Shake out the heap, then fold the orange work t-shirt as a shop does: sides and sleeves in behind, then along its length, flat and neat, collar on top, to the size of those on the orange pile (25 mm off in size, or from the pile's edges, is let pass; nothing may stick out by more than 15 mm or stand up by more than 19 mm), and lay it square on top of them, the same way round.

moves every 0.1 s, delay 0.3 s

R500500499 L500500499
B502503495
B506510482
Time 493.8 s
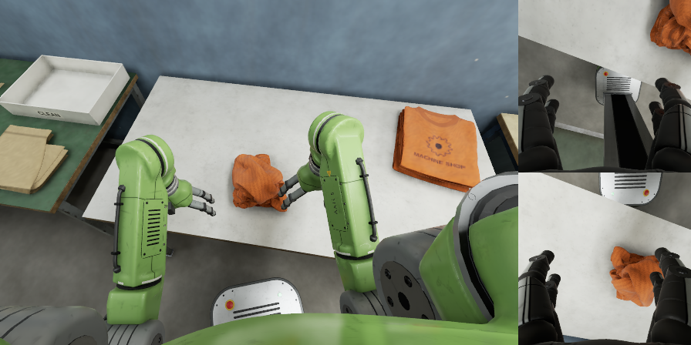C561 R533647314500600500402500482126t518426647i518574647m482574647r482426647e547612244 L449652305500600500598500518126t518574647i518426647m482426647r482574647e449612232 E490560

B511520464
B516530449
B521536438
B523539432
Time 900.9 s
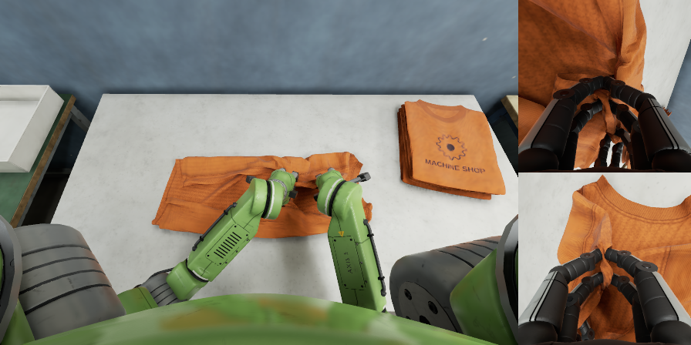C564 R553665321522583552545539419000t519492648i518507648m482508647r482494648e554627215 L521668323531579552528440575000t519503647i518494649m482493648r482508648e448639241 E500563

hold
hold
hold
hold
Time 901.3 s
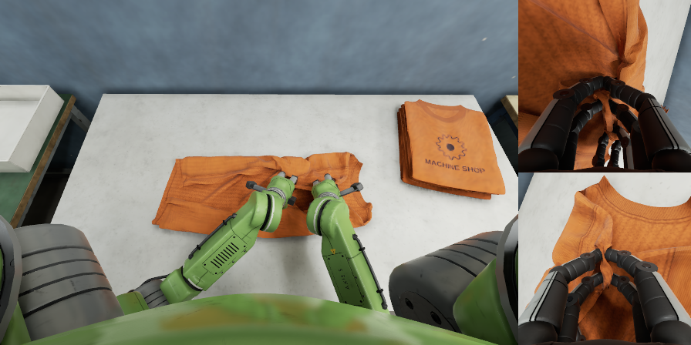C564 R553670321527575561550543425000t519492648i518507648m482508647r482493648e560627210 L521670324532574559529433569000t519503647i518494649m482493648r482508648e443640239 E500563

R500499499t500534477i500454463m500457466r500544464 L499498499t500469477i500546462m500543465r500456465
R500498499t500520487i500470480m500472482r500528481 Lt500484488i500529479m500527481r500472481
R500498499t500498496i500499495m500499496r500501495 L499497498t500506497i500501494m500501495r500499495
R501498499t500488499i500514499m500513500r500486499 L499497498t500517500i500485498m500487499r500513499
R500498499t500487500i500516499m500515500r500485499 L499496499t500515501m500485500r500515500
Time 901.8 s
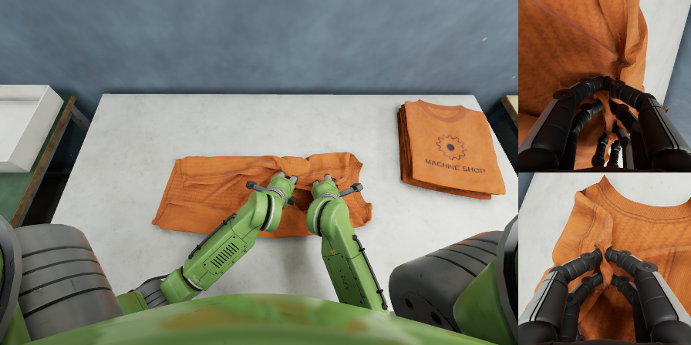C564 R553670321527575561550543425000t519492648i518507648m482508647r482493648e560627210 L521670324532574559529433569000t519503647i518494649m482493648r482508648e443640238 E500563

R500498499t500489501i500515501m500514501r500485501 L500497499i500487502m500485502r500514502
R499497498t500496500i500506500m500505500r500494500 L499497498m500494501r500505501
R498497496t500498500i500503500m500503500r500497500 L498497496t500503500i500496500m500498500r500502500
R497497494i500501500m500501500e506503497 L497496494i500497500m500499500r500501500e498499499
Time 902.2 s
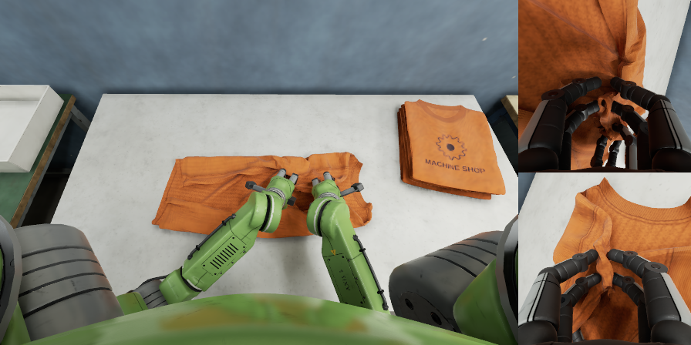C564 R553669320527575561550543425018t519482646i518516646m482517646r482484646e560627210 L521669323532574559529433569017t519517646i518485646m482484646r482517646e443640238 E500563

R497497492e507502496 L495496491
R496495491e508501496 L493495490e495498496
R497493490500501501500t500497500i500504500m500503500r500497500 L492493490t500503500i500497500m500497500r500503500
R498490493497504505500t500495500i500505500m500505500r500495500 L491491492496497499500t500505500i500495500m500495500r500505500
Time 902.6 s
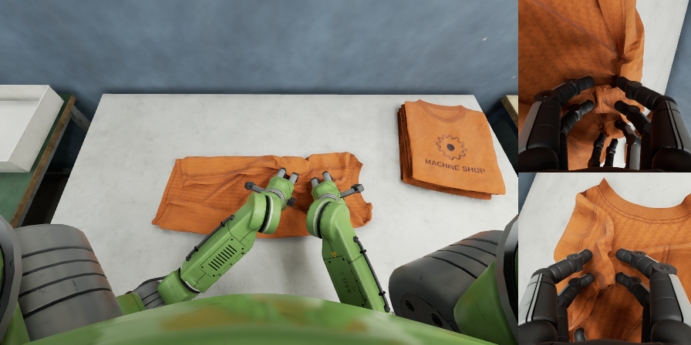C564 R552668319528575561550543425030t519477646i518523646m482523646r482477646e562627209 L520668322532574559529433569028t519522647i518478646m482478646r482523646e442639238 E500563

R500486496495508510500 L489488494491493498500
R502483499493510512500 L488485497488491498500i500497500
R503481500493510512500 L487484498487491498500
R503480500493510513500 L487483499488491499500
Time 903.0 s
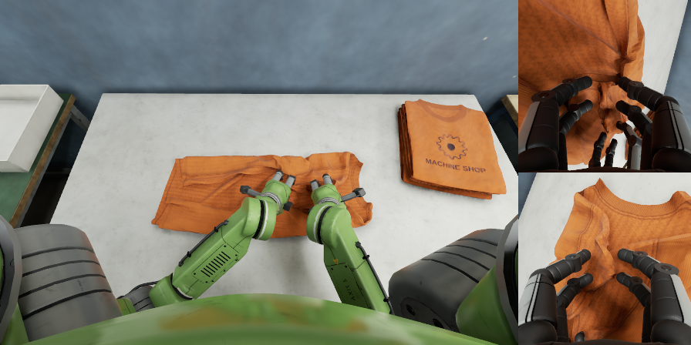C564 R551665315527576559547543423035t519474646i518526646m482525646r482474646e564626208 L517665318531575558527434570034t519525647i518475647m482475647r482525646e439638236 E500563

R502481500494509512500 L488484499489492499500
R502488500496506507500 L493489499493495499500
hold
hold
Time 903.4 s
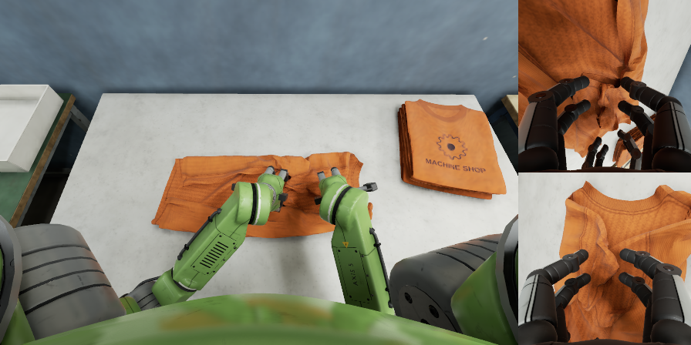C564 R552657314520586548528542414040t519472646i518528646m482528646r482472646e556626212 L512659316527584548515447583039t519528647i518472647m482472647r482528646e444637238 E500563

R500500500500500500500
hold
L499500500
hold
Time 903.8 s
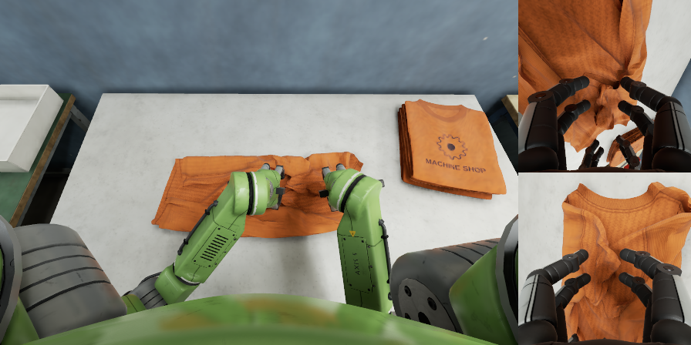C564 R553654314517588544520541411040t519472646i518528646m482528646r482472646e553626216 L510656316526586544511452587039t519528647i518472647m482472647r482528646e446636239 E500563

hold
R499500500
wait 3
Rt500504501i500499501m500499501r500501501
Rt500521503i500493503m500493503r500505505
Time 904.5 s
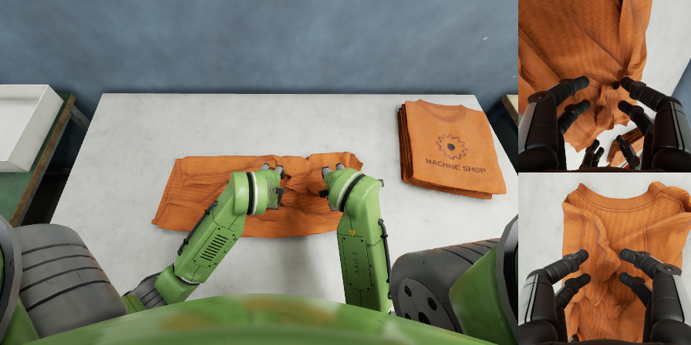C564 R552655315517588544520541411040t519472646i518528646m482528646r482472646e553626216 L510656316526586544511452587039t519528647i518472647m482472647r482528646e446636239 E500563

Rt500542499i500488508m500488508r500511507
Rt500556487i500486507m500486507r500515507
Rt500545483i500491505m500487504r500514504
Ri500488501m500491501
Rt500517489i500479498
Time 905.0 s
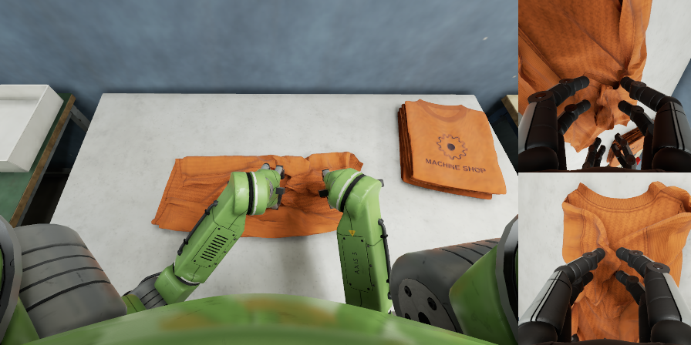C564 R552655315517588544520541411002t519503649i518522653m482522653r482477653e553626216 L510656316526586544511452587039t519528647i518472647m482472647r482528646e446636239 E500563

Rt500510493i500473496m500486496r500514496
Rt500505494i500428461m500447462r500551465
Rt500498493i500423400m500444400r500558402
Rt500491490i500459371m500478372r500518368
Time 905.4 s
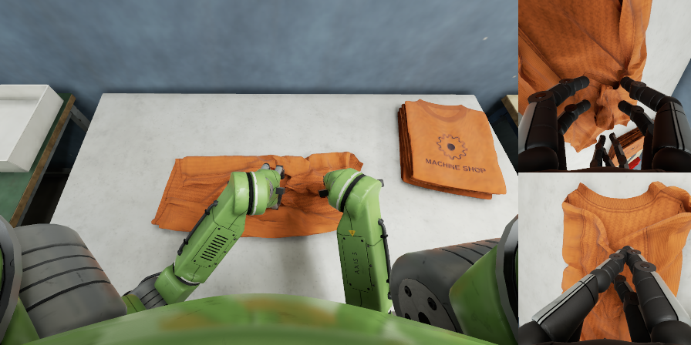C564 R552655315517588544520541411000t519522644i518531658m482511655r482489655e553626216 L510656316526586544511452587039t519528647i518472647m482472647r482528646e446636239 E500563

Rt499496486i500478370m500489370r500509367
Rt499501490i500484372m500488370r500508368
Rt499507493m500489372
Rt500510493i500496377m500490373r500507370
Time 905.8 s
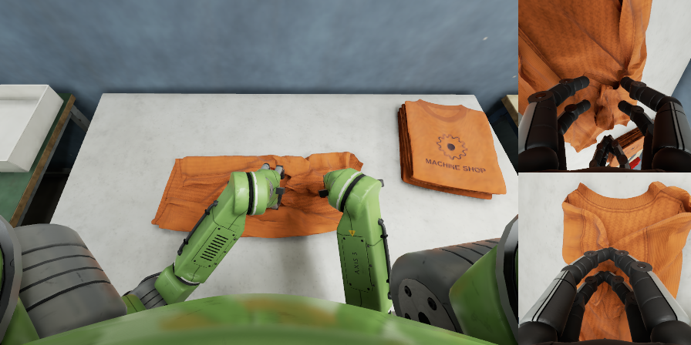C564 R552655315517588544520541411000t519497645i518504651m482503650r482495651e553626216 L510656316526586544511452587039t519528647i518472647m482472647r482528646e446636239 E500563

Rt500510494i500498378m500491375r500506372
Rt500510495i500500379m500492378r500505375 Lt500497501i500501501m500501501r500499501
Rt500510495i500502380m500494383 Lt500480503i500505504m500505504r500495503
Rm500494389r500503387 Lt500459499i500512507m500511507r500488508
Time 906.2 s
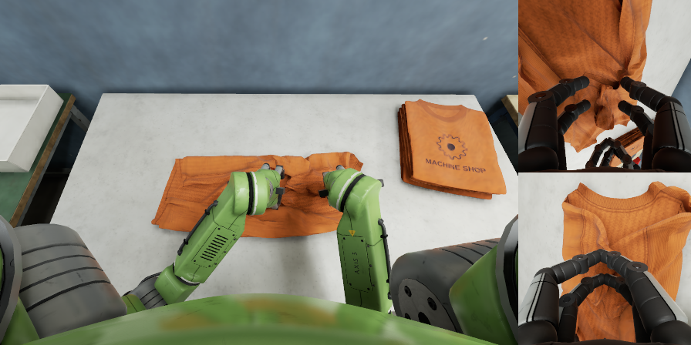C564 R552655315517588544520541411000t519489639i518494646m482503641r482495642e553626216 L510656316526586544511452587039t519528647i518472647m482472647r482528646e446636239 E500563

Rm500495394r500506394 Lt500445487i500516507m500516507r500486507
Rt500511496 Lt500453481i500515504m500515504r500486504
Rm500499434r500505413 Li500512501r500491501
Rt499515496m500510457r500505415 Lt500480487i500517499r500495500
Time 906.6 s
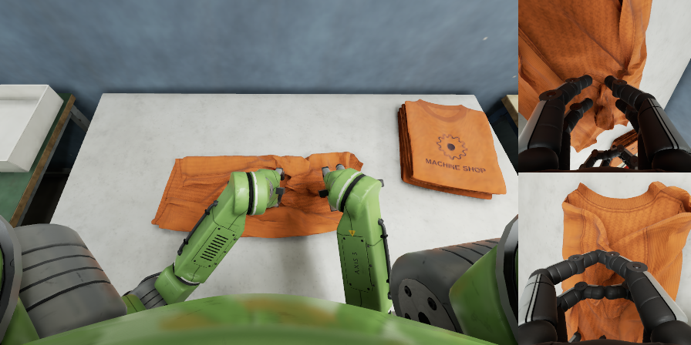C564 R552655315517588544520541411000t519486638i518492644m482507608r482492609e553626216 L510656316526586544511452587004t519497649i518478653m482477653r482523653e446636239 E500563

Rt499514496r500501416 Lt500489492i500523497m500515496r500486496
Rt500515497i500507383m500513475r500492414 Lt500491491i500570463m500552464r500448464
Rt500517496r500484417 Lt500501493i500578403m500558404r500442401
Rm500514476r500489416 Lt500508490i500538368m500521369r500481367
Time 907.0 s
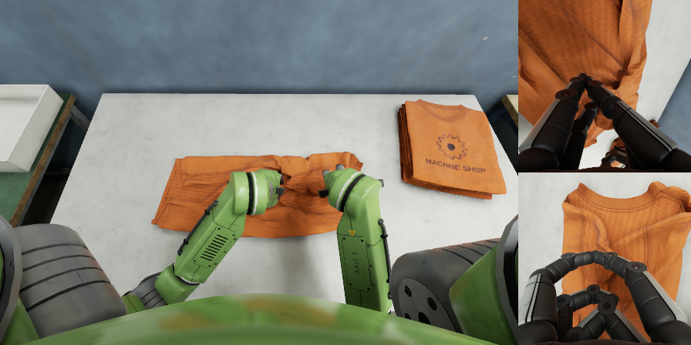C564 R552655315517588544520541411000t519481638i518489642m482489548r482511604e553626216 L510656316526586544511452587000t519479645i518469658m482490655r482511655e446636239 E500563

Ri500508383m500512475r500488417 Lt499503488i500520368m500511368r500492367
Rm500512476 Lt499497487
Rr500486418 Lt499492491i500504373r500493369
Rt500516497m500514477 Lt500489492i500501375m500510371r500494370
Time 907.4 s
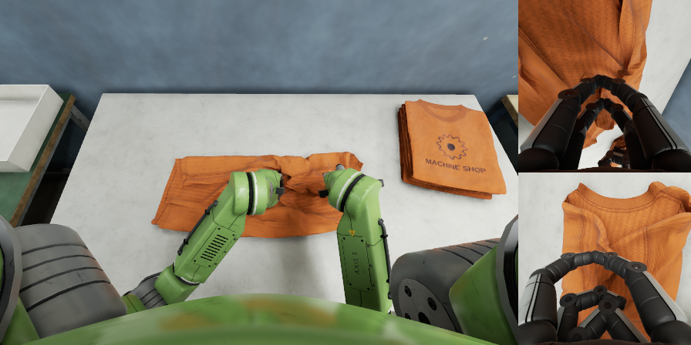C564 R552655315517588544520541411000t519481638i518489642m482490548r482513602e553626216 L510656316526586544511452587000t519503646i518496652m482496652r482504651e446636239 E500563

Rm500512476 Lt500493495i500498377m500509372r500495371
Rt500508501i500497388m500505479r500494424 Lt500491495m500508374r500496373
Rt500496507i500474414m500485500r500517446 Lt500489495i500495379r500497376
Rt500467513i500477460m500479549r500519494 Li500493380m500507381r500498380
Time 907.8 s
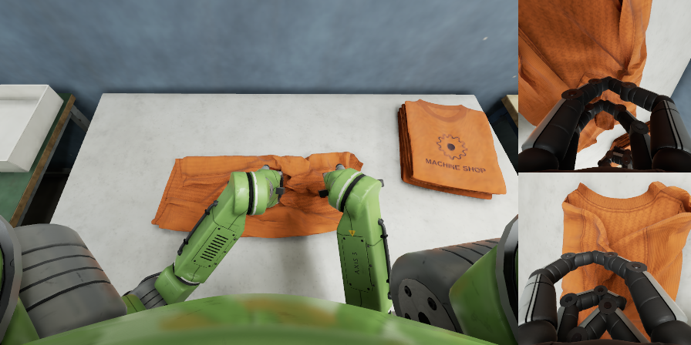C564 R552655315517588544520541411000t519481638i518489642m482490548r482513602e553626216 L510656316526586544511452587000t519510639i518505646m482495646r482503645e446636239 E500563

Rt500450510i500513501m500515593r500483537 Lm500503388
Rt499456499i500594547m500579601r500418545 Lm500506395r500495394
Rt499472495i500611535m500596575r500410531 Lm500508403
Rt500490497i500582503m500588529r500433503 Lt499486495m500506416r500502432
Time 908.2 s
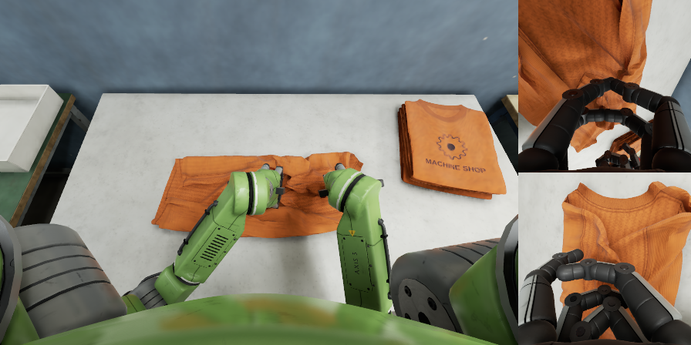C564 R552655315517588544520541411000t519457649i518464603m482484556r482520610e553626216 L510656316526586544511452587000t519513638i518508645m482494624r482506623e446636239 E500563

Rt500499499i500536490m500540490r500467491 Li500491381m500509416r500510453
Rt500502500i500510496m500512494r500488495 Lt500487496m500503418
Rt500502500i500502499m500505497r500496498 Lt500492501i500501388m500504422r500509476
Rm500502500r500500499 Lt500502505i500520412m500517446r500486497
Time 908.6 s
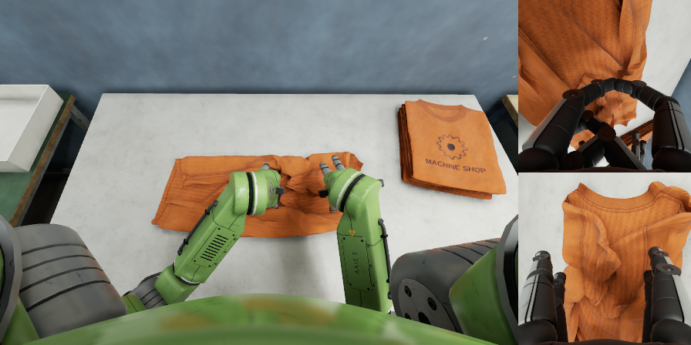C564 R552655315517588544520541411126t519421646i518572649m482570650r482429649e553626216 L510656316526586544511452587000t519518638i518510643m482500605r482487549e446636239 E500563

Rt500501500i500498500m500500501r500502500 Lt500529512i500520460m500520494r500478544
Rt500501500m500498501 Lt500548509i500481503m500484537r500511589
Rt500501500r500501500 Lt500544501i500401544m500419547r500574602
Rt500501500m500498500 Lt500529495i500395535m500410531r500590579
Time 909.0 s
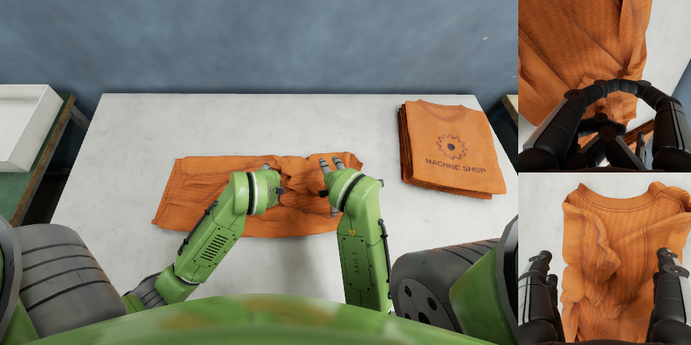C564 R552655315517588544520541411126t519424646i518576647m482578646r482423646e553626216 L510656316526586544511452587000t519529641i518520635m482516603r482487549e446636239 E500563

Rr500501500 Lt499511497m500433502r500592527
Li500470490m500467490r500544491
Ri500499500 Lt500499501i500489496m500487495r500516494
R501499502t500505500i500494500m500495500r500505500 L496499501499499501500t500493500i500498496m500501498r500500498
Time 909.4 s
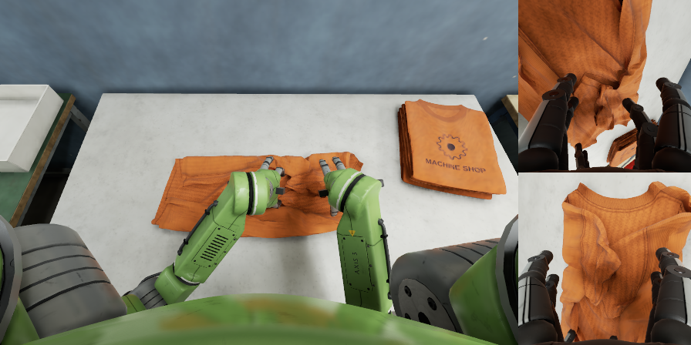C564 R552655315517588544520541411126t519425646i518575647m482575647r482425646e553626216 L510656316526586544511452587121t519577646i518440654m482442653r482552654e446636239 E500563

R502498506499500501500m500494500r500506501 L490497505498499502500t500493500r500495500
R502496510499500502500t500505500r500505500 L484495509498498503500t500494500i500502498m500505500r500495500
R503496512t500504500i500496499m500497499r500504500 L482495510498498503500t500495500i500500499m500502500r500498500
R503496512499501501500t500504500m500497499r500504499 L482496510498498503500i500502500m500503500r500497500
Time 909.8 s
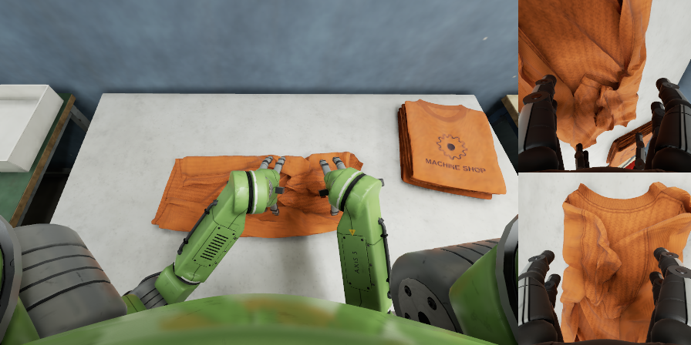C564 R553654315516588544520540411126t519428647i518571647m482571647r482428647e553626216 L509656316525587543511453588126t518573646i518430649m482426647r482575647e446636240 E500563

R503496511499501501500t500503500i500496500m500496500r500504500 L482495510498498503500t500497500i500503500m500503500r500496500
R502495510499500501500t500503500i500495500m500495500r500505500 L483495509498497504500t500498501m500503500
R503496510499500502500t500503500i500495500m500495500r500505500 L483495509499497504500t500498501i500503500m500503500r500497500
R503496511t500503500i500495500m500495500r500505500 L483495509499498503500t500498500i500503500m500503500r500496500
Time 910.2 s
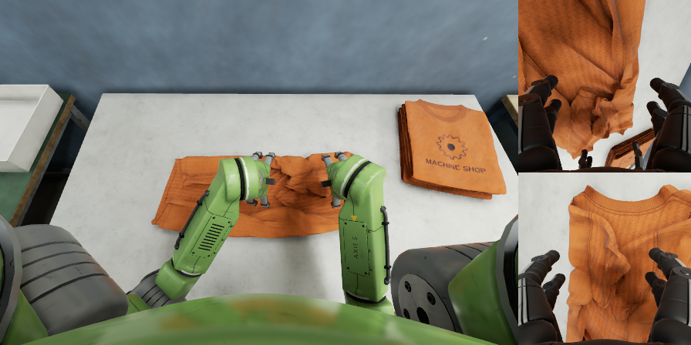C564 R554653320515589542519539410115t519434647i518565647m482566647r482435647e551627222 L501654320520589541511456589119t518567646i518432647m482430647r482570647e448635241 E500563

R503495511499501501500t500503500i500495500m500495500r500505500 L482495509498498503500m500503500r500496500
R502496511499501501500t500503500i500495500m500495500r500505500 L482495509498497503500t500498500i500503500m500504500r500496500
R502496511t500503500i500495500m500495500r500505500 L482495510498497504500t500497500i500503499m500504500r500496500
R502497510499500502500t500503500i500495500m500495500r500505500 L483495510498498504500i500503499m500504500r500496500
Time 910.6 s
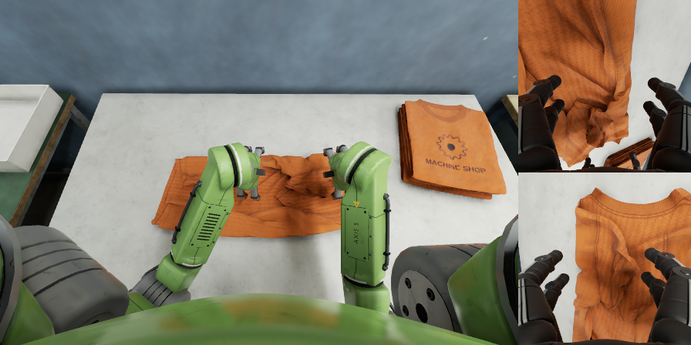C564 R555652325513590541518539409105t519438647i518560647m482560647r482440647e549627229 L494652325515591540510459591112t518564647i518436647m482434647r482565647e449634243 E500563

R503497510t500504500i500495500m500495500r500505500 L483496509498498504500t500497500i500503500m500503500r500496500
R503498510t500504500i500495500m500495500r500505500 L484498508499498503500t500498500i500505500m500503500r500496500
R503500510500501501500t500504500i500495500m500495500r500505500 L484500508499498502500t500497500m500504500r500496500
R502501510500501502500t500504500i500495500m500495500r500505500 L484502508499498501500t500497500i500504500r500496500
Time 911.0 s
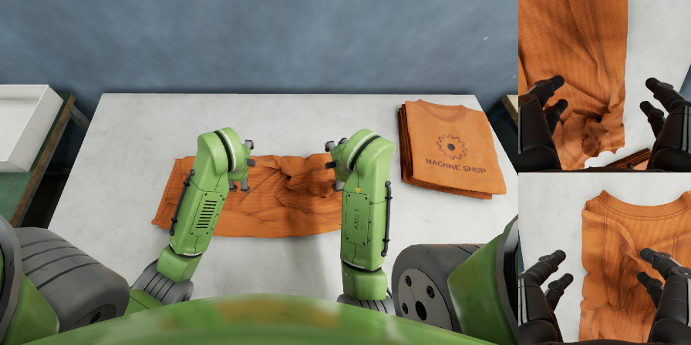C564 R556650329511591539516537409095t519442647i518554646m482554647r482446647e549627235 L487650329509593537509462592105t518561647i518440647m482439647r482560647e451632246 E500563

R502502510t500504500i500495500m500495500r500505500 L484503508499498501500t500497500i500505500m500504500r500496500
R502503510500501501500t500504500i500495500m500495500r500505500 L485503507499498501500t500497500m500504500r500496500
R503503510t500504500i500495500m500495500r500505500 L485503507499498501500t500497500i500505500m500504500r500496500
R503503509500501501500t500504500i500495500m500495500r500505500 L485504507499498501500t500497500i500505500m500504500r500496500
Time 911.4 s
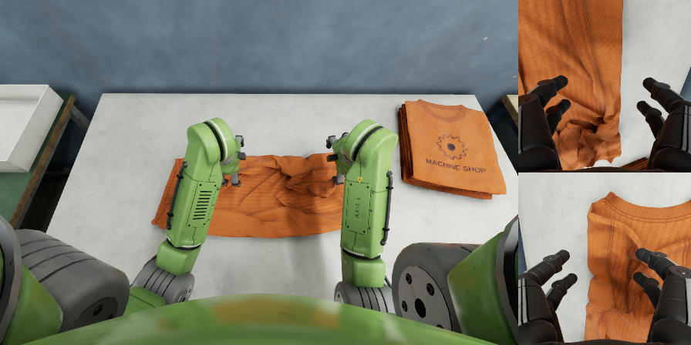C564 R557650334510592539515537408084t519448647i518548646m482548647r482452646e548627240 L480651332506593535507465593097t518557647i518445647m482443647r482555647e452631248 E500563

R503503509500501501500t500504500i500495500m500495500r500505500 L484504508499498501500t500497500i500505500m500504500r500495500
R502503509499501501500t500504500i500495500m500495500r500505500 L484504508499498501500t500496500i500505500m500504500r500495500
R502502510500501501500t500504500i500495500m500495500r500505500 L485504507499498501500t500496500i500505500m500504500r500495500
R502503510500501502500t500505500i500495500m500495500r500505500 L485504507499498501500t500496500i500505500m500504500r500495500
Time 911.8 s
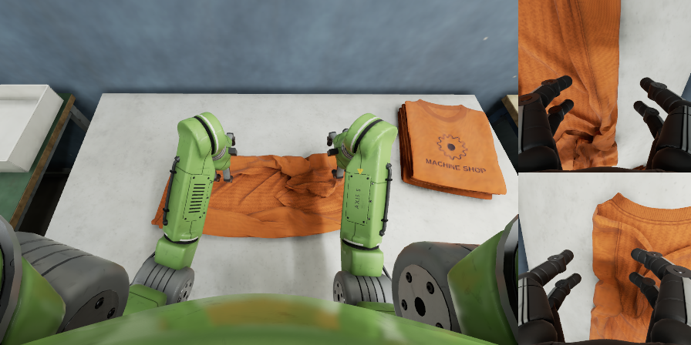C564 R558652338509592538513537408073t518453647i518542646m482542647r482458646e549628245 L473653336504594534505466594087t518553647i518451647m482448647r482550647e452631250 E500563

R502503510t500505500i500495500m500495500r500505500 L485503507499498501500t500497500i500505500m500504500r500495500
R503503509t500505500i500495500m500495500r500505500 L485503507499498501500t500496500i500505500m500504500r500495500
R502503507500501501500t500505500i500495500m500495500r500505500 L487504506499498501500t500496500i500505500m500504500r500495500
R502503506t500505500i500495500m500495500r500505500 L489504504t500496500i500505500m500504500r500495500
